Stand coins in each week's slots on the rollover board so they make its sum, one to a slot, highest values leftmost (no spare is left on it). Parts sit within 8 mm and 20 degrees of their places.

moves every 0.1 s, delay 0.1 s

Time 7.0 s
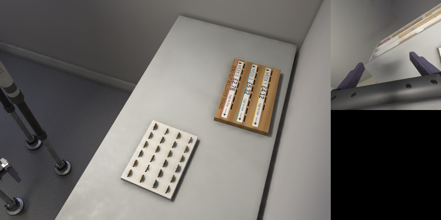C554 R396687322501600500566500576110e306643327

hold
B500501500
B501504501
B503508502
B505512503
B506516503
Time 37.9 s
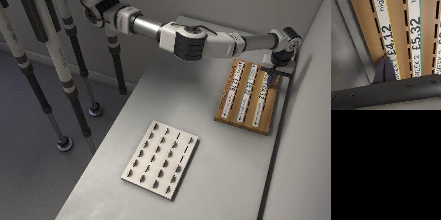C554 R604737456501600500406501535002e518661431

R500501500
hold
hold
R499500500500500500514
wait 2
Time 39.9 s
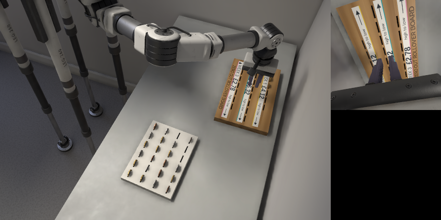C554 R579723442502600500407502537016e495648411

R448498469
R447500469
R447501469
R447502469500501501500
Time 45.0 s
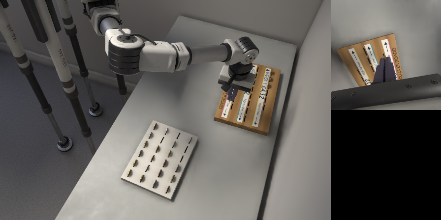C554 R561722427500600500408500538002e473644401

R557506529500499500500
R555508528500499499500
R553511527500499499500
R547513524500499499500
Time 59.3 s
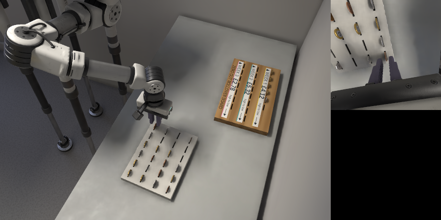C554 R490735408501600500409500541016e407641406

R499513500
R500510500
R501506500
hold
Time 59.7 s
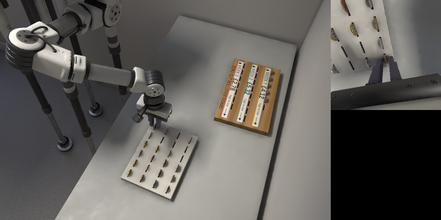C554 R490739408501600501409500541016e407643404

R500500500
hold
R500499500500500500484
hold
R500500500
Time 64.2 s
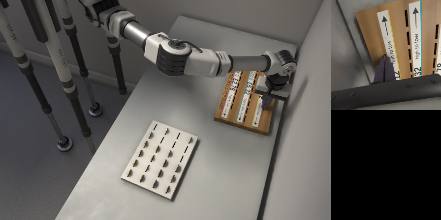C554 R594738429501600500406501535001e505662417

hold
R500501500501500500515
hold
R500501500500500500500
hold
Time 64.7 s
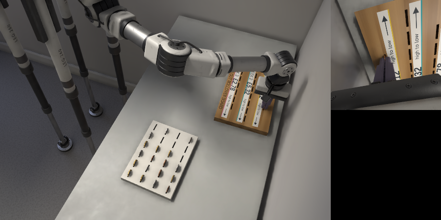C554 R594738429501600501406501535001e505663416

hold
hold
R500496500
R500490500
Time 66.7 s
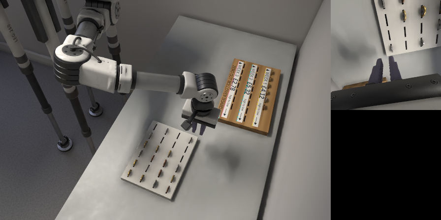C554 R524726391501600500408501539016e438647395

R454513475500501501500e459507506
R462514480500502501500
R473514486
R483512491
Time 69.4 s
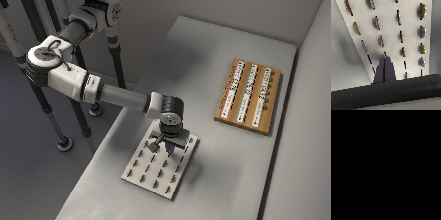C554 R504736380500600500409500541002e419651398

R534476536500499500500
R541481543
R545485547
R547490550501499500500
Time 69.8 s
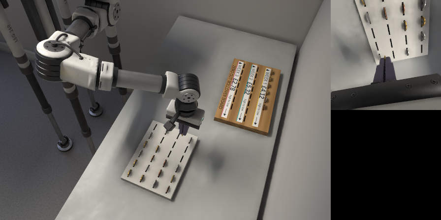C554 R517724394500600500409500540002e429645397

R548492550e551498498
R548494550500499499500e552502500
R548496550e555501504
R547499551500499499500e557501508
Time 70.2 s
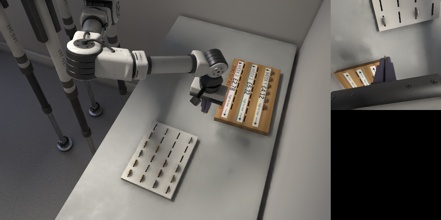C554 R534721412500600501408500540002e450643396

R547500551e558502512
R547501550500499500500e558505516
R547502550500499500500
R547504550
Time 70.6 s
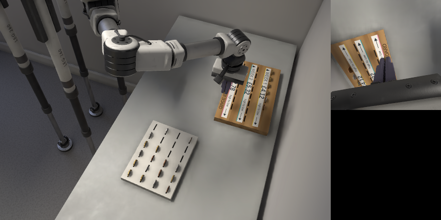C554 R556720436500600501408500538002e474644401

R548505550500499499500
R547507550
R546509550500499499500
R544511547
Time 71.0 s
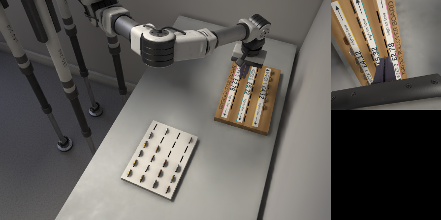C554 R573722453500600501407500537002e497648413

R540512542500499499500
R533513534
R525513526500499499500
R517512517
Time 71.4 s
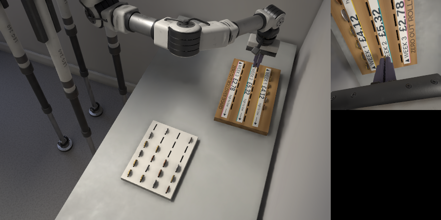C554 R592727474501600501407501536002e514653428

R510510510
R505506505500500500500
hold
hold
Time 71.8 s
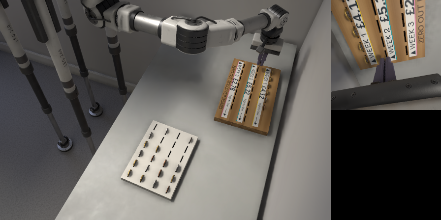C554 R597731479501600501407501536002e519657434

hold
R499506499
R499512499
R499515499
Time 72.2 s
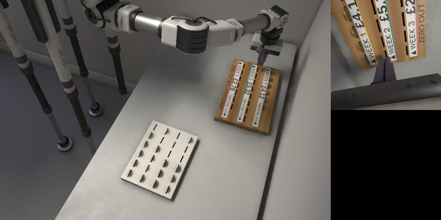C554 R597733479501600501407501535002e519657434

R500512500
R500510500
R500508500
R500505500
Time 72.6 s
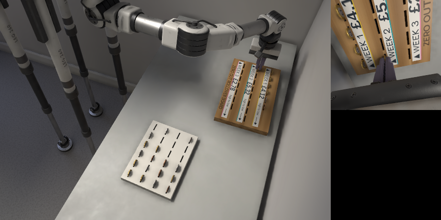C554 R597738479501600501407501536002e520660434

hold
hold
R500500500500500500514
hold
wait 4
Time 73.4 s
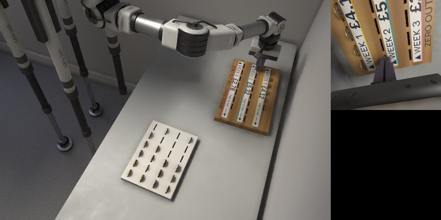C554 R597738479501600501407501536003e520660434

hold
hold
R500499500
R500493500
R499485499
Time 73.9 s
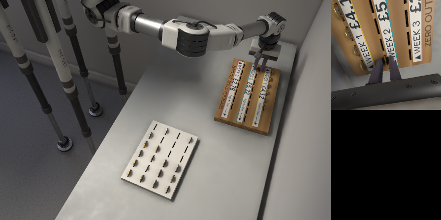C554 R597738479501600501407501536016e520660434

R494477494
R486473487
R474473476
R464477467
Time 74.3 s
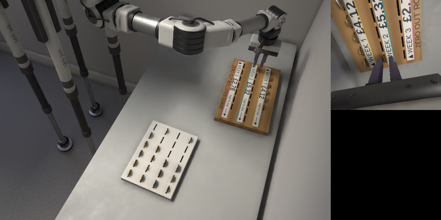C554 R593729475501600501407501535016e517655430

R457483460500501500500
R455487458e453487460
R454491458
R453495457500501501500
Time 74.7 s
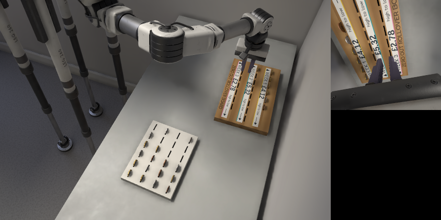C554 R575722459502600500407502536016e500647415

R453497457
R453498457
R453500457
R454501457500501500500
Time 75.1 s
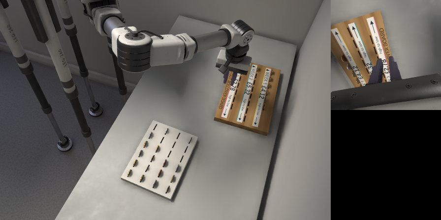C554 R556721442501600500407501537016e479644403

R454502458
R453502458500501501500e443501489
R453504458
R453505457500501501500
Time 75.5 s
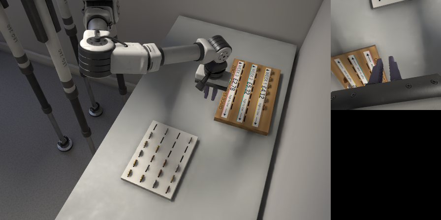C554 R537722425501600501408501538016e455642397

R453507457
R453508457500501501500
R454509458
R455510459500501500500
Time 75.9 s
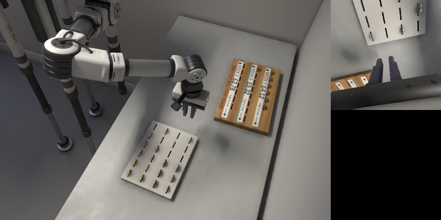C554 R520724409501600501408501539016e433643397

R456512460500501500500
R458514462
R464514468500501501500
R472514475
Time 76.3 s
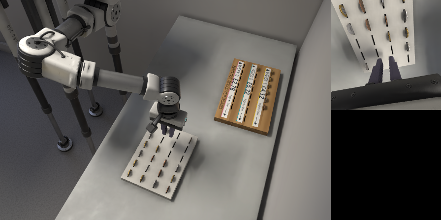C554 R500730391501600501408500540016e415646401

R482512483
R489510490
R495506496
hold
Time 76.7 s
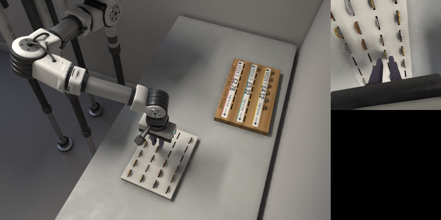C554 R493734385500600501409500541016e408648403

R500500500
hold
R500501500
R500506500
R501511500e499509498
R501512499
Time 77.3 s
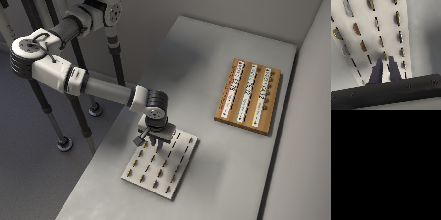C554 R493735385500600501409500541016e408649402

R500510499
R500506500
hold
hold
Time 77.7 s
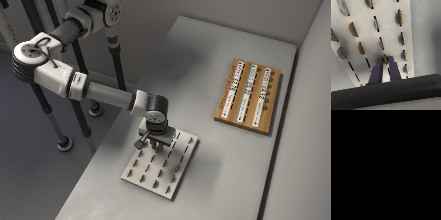C554 R493739385500600501409500541016e409652402

hold
R500500500500500500484
hold
hold
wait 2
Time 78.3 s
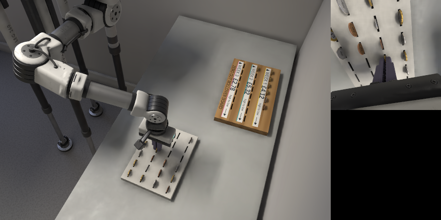C554 R493739385500600501409500541002e409652402

hold
R500496500
R500489500
R504481503
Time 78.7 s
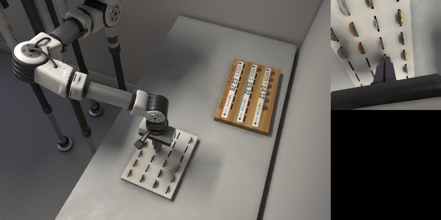C554 R493738385500600501409500541002e409652402

R510475509
R521473518
R533475528
R542479536500499500500
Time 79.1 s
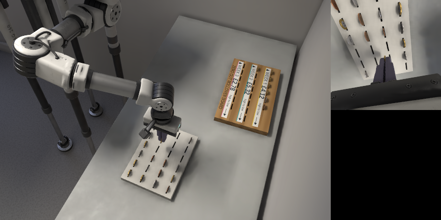C554 R499728390500600501409500541002e411647402

R548484540
R550488542
R550491542500499499500
R550494543e553501494
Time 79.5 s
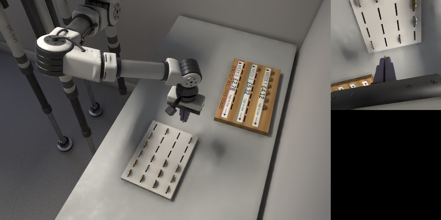C554 R518722406500600500408500540002e428642398

R550496543
R551498543500499500500
R551499543
R551501543500499499500
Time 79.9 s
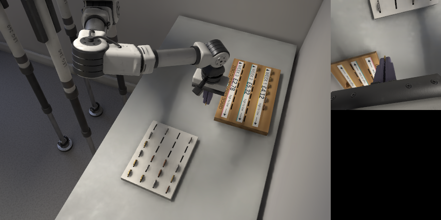C554 R539721424500600500408500539002e451642397

R550502543501499499500
R550503543
R550504543500499500500
R550506543
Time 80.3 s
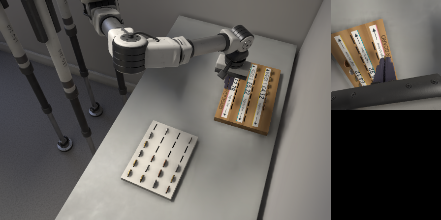C554 R560722441500600501407500538002e476644402

R550507543500499499500
R548509541500499499500e550517530
R545511539
R540513534500499499500
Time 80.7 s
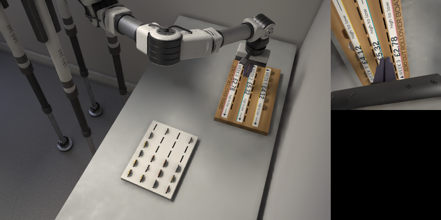C554 R577724457500600501407500536002e499649414

R533513527
R524512519
R515512512500499500500
R508509506
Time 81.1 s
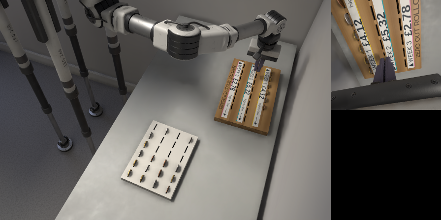C554 R592730469501600501407501536002e513655425

hold
hold
hold
hold
R500506500
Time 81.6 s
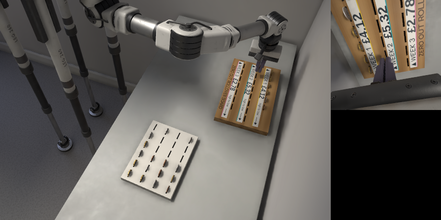C554 R593731470501600501406501535002e515656427

R500512500
R500514500
R500512500
R499510500
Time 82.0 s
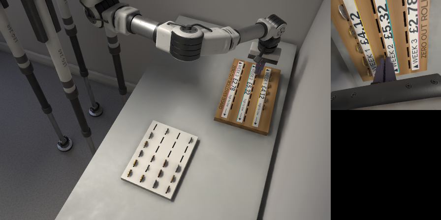C554 R593735470501600501406500535002e515658427

R499509500
hold
hold
hold
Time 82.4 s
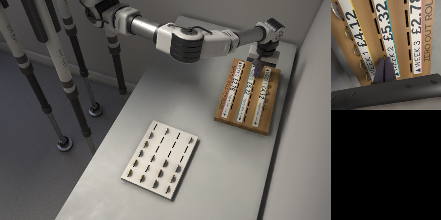C554 R593738470501600501406500535002e515660427

R500500500500500500514
hold
hold
hold
hold
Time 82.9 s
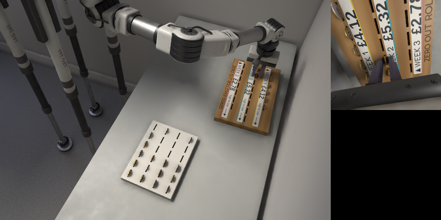C554 R593738470501600501406501535016e515660427

hold
R501496500
R501490500
R497482498
R489475493
R478472483500501500500
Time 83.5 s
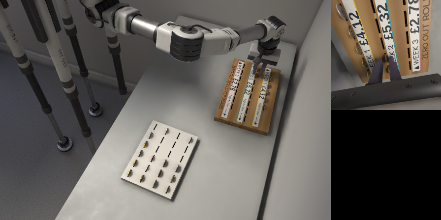C554 R593735470501600501406501535016e515658427

R466474474
R455479466500501500500
R448485462500501500500
R445489459
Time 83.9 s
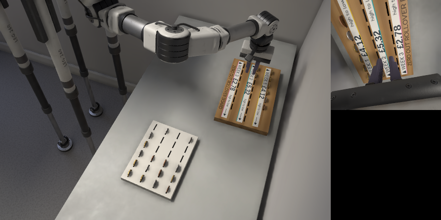C554 R580725460501600501407501536016e502649416

R443493458
R443496458500501501500
R443498459e436494476
R443500458500501501500
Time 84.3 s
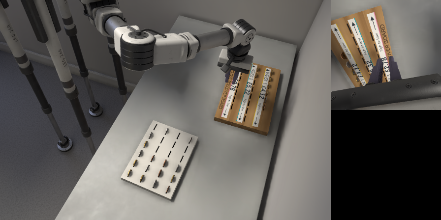C554 R560721446502600501407501537016e478643403

R443501458
R443503458500501501500
R443504459
R443506459500501500500
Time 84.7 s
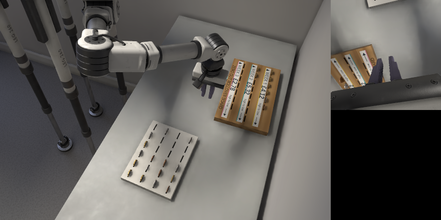C554 R537721429501600500407501538016e451641397

R443507459500501500500
R443508459500501501500e437507509
R444510459500501501500e441507513
R446512461
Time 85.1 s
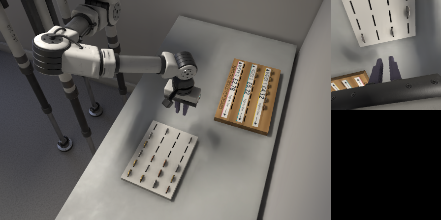C554 R511724410501600501408501539016e423642399

R450513463500501501500
R457514469
R466515475500501500500
R475513482500501500500
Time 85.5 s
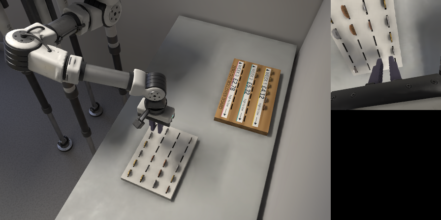C554 R490729395501600501409500540016e404645406

R484511488
R492508494
R497504498
R499501499
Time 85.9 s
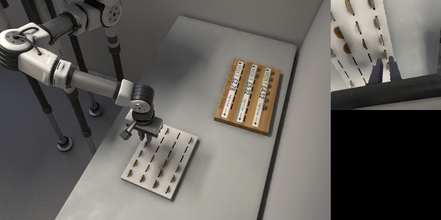C554 R483734390501600501409500541016e398647408

hold
hold
R500506500
R500511500
